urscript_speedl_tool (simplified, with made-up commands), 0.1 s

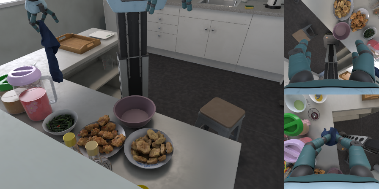R -482 271 933, -16 93 34, 60 -18 78, 0, tips 19 -6 130, 19 10 130, -19 69 130, -19 -37 131. L 87 143 673, 0 100 0, -96 0 -27, 112, tips 19 66 131, 19 -66 131, -19 -66 131, -19 66 131. Camera 678, 0 60 80, 100 1 0

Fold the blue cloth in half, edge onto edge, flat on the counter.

right: speedl(in_tool([-0.041, -0.023, 0.045, 0.00, -0.06, -0.01]), a=5)
right: rq_move(255)
right: set_thumb([0.000, 0.000, 0.000])
right: set_index([0.000, 0.000, 0.000])
right: set_middle([0.000, 0.000, 0.000])
right: set_ring([0.000, 0.000, 0.000])
left: speedl(in_tool([0.000, 0.000, 0.000, 0.00, 0.00, 0.00]), a=5)
left: rq_move(0)
left: set_thumb([0.000, 0.000, 0.000])
left: set_index([0.000, 0.000, 0.000])
left: set_middle([0.000, 0.000, 0.000])
left: set_ring([0.000, 0.000, 0.000])
